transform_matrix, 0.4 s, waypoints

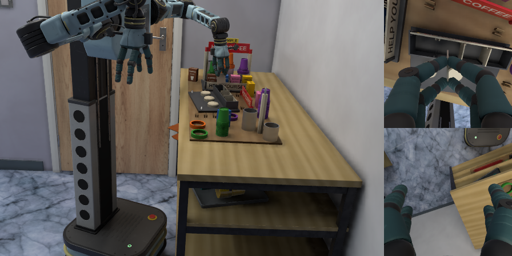R 318 -411 308, 0 0 -100, 0 100 0, 112, tips 19 -66 131, 19 66 131, -19 66 131, -19 -66 131. L 376 346 146, 9 5 -99, 64 -77 2, 0, tips 19 6 131, 19 -8 131, -19 -7 131, -19 7 131. Base. Camera 857 -1428 619, -30 87 -39, 94 35 6
right matrix: -1.000 0.003 -0.001 0.318 0.003 1.000 0.001 -0.411 0.001 0.001 -1.000 0.308; gripper: 0.112; thumb: 0.019 -0.066 0.131; index: 0.019 0.066 0.131; middle: -0.019 0.066 0.131; ring: -0.019 -0.066 0.131
left matrix: 0.763 0.639 0.093 0.376 0.637 -0.769 0.055 0.346 0.107 0.018 -0.994 0.146; gripper: 0.000; thumb: 0.019 0.006 0.131; index: 0.019 -0.008 0.131; middle: -0.019 -0.007 0.131; ring: -0.019 0.007 0.131
base: 0.000 0.000 0.000

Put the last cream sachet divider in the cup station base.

right matrix: -1.000 0.001 -0.001 0.319 0.001 1.000 0.000 -0.411 0.001 0.000 -1.000 0.309
left matrix: 0.856 0.506 0.103 0.374 0.501 -0.863 0.067 0.377 0.123 -0.006 -0.992 0.124; gripper: 0.001; thumb: 0.019 -0.003 0.126; index: 0.019 0.008 0.123; middle: -0.019 0.008 0.123; ring: -0.019 -0.008 0.123
